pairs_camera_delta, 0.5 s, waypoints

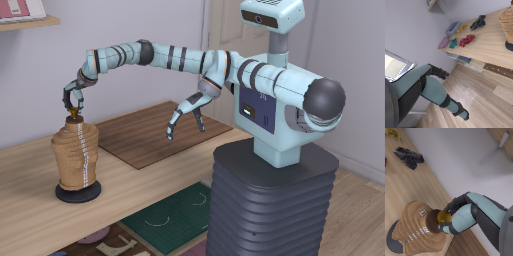R -387 -63 1463, -5 91 41, -85 -25 46, 25, tips 12 19 104, 18 58 106, 4 57 105. L -16 10 1181, -6 90 42, 86 -17 48, 81, tips 13 10 103, 18 -89 104, 3 -90 105. Base. Camera 1668, 6 -90 -42

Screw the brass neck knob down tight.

R: position x=-1 y=+0 z=+0 rotation rx=+1.2 ry=-17.4 rz=-7.5 grip=+5 thumb thumb_x=+0 thumb_y=-3 thumb_z=+0 index index_x=+0 index_y=+3 index_z=+0 middle middle_x=+0 middle_y=+3 middle_z=+0 | L: position x=+0 y=+0 z=+0 rotation rx=+0.0 ry=+0.0 rz=+0.0 | base forward=+0 left=+0 turn_left=+0.0
